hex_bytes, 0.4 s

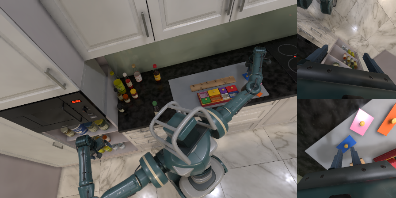R 577 1048 833, 0 100 0, -22 0 -97, 26. L -498 914 251, 0 100 0, -83 0 -56, 110. Base. Camera 1118, -18 82 54, 98 21 0

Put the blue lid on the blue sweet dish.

81B7F2943800800800C42800800800800800800000800800800
